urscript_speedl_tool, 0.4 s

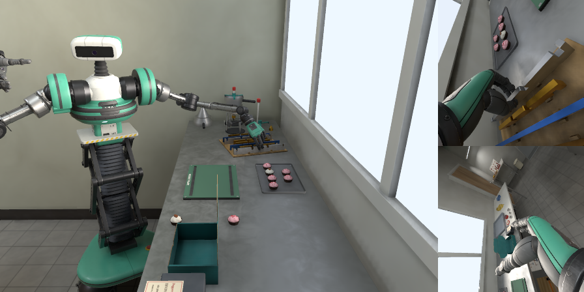R -675 134 1104, 97 4 -23, -22 40 -89, 96, tips 15 -12 123, 21 106 124, 4 106 125, -13 107 122, -28 104 102. L 220 621 1675, 40 91 11, -26 -1 97, 7, tips 15 -35 124, 24 -57 125, 7 -57 125, -10 -40 60, -21 -40 55. Base. Camera 660, 0 35 94, 100 0 0

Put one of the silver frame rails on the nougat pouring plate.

speedl(in_tool([0.000, 0.000, 0.000, 0.00, 0.00, 0.00]), a=5) # right
rq_move(0) # right
set_thumb([0.000, 0.000, 0.000]) # right
set_index([0.000, 0.000, 0.000]) # right
set_middle([0.000, 0.000, 0.000]) # right
set_ring([0.000, 0.000, 0.000]) # right
set_little([0.000, 0.000, 0.000]) # right
speedl(in_tool([-0.002, -0.002, -0.002, 0.00, 0.00, 0.00]), a=5) # left
rq_move(255) # left
set_thumb([0.000, 0.000, 0.000]) # left
set_index([0.000, 0.000, 0.000]) # left
set_middle([0.000, 0.000, 0.000]) # left
set_ring([0.000, -0.001, -0.003]) # left
set_little([-0.001, 0.000, -0.003]) # left
set_base([0.000, 0.000, 0.000])
